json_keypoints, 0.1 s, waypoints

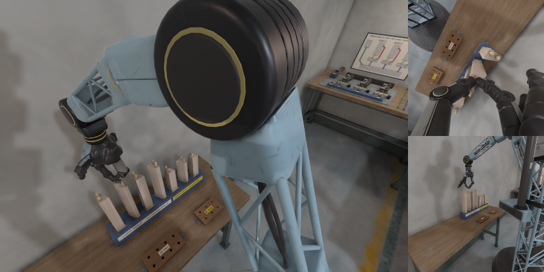R 480 456 373, -2 1 -100, 39 92 0, 0, tips 0 -12 175, 30 111 167, 0 7 178, -30 114 166. Base. Camera 25 193 908, 76 -10 -64, -13 -99 0
{"arm": {"points": [482.3, 454.1, 493.1, 475.8, 446.4, 373.1, 483.6, 464.8, 373.2], "thumb": [0.0, -11.9, 175.4], "index": [30.3, 111.2, 167.3], "middle": [0.0, 6.5, 178.1], "ring": [-30.3, 113.9, 166.1]}, "base": [0.0, 0.0, 0.000]}

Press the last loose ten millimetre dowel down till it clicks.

{"arm": {"points": [491.5, 442.9, 495.2, 484.0, 435.5, 375.3, 495.7, 452.1, 375.2], "thumb": [0.0, -10.7, 174.4], "index": [30.3, 106.4, 170.1], "middle": [0.0, 3.3, 176.0], "ring": [-30.3, 115.3, 165.7]}, "base": [0.1, 0.0, 0.000]}
